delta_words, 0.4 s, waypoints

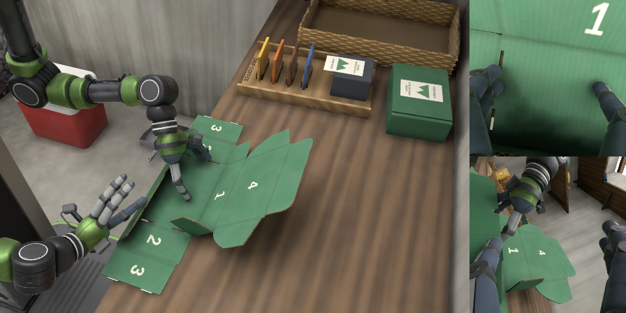R -223 745 564, 69 -26 68, -1 -94 -35, 126, tips 0 -69 148, 12 74 146, -12 74 147. L -103 846 702, 43 90 -8, -26 4 -96, 115, tips 0 67 145, 12 -65 147, -12 -65 147. Base. Camera 1687, 0 74 67, 100 0 0

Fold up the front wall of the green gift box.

R right 7 down 3 near 2 tipnear 1 ccw 2 tipleft 2t500497498i500500500m500500500 L left 2 down 9 away 1 tipaway 1 cw 1 close 3t500498501m500499500 B500500500
